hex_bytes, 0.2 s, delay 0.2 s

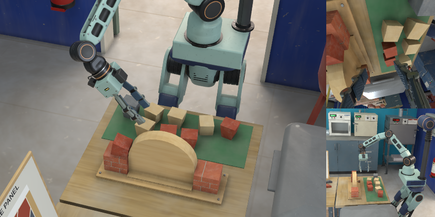R -55 1213 1310, 63 77 -11, 17 0 99, 68. Base. Camera 1372, 1 68 74, 100 -1 0

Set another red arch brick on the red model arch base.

83288899F7F68007F7819800800800
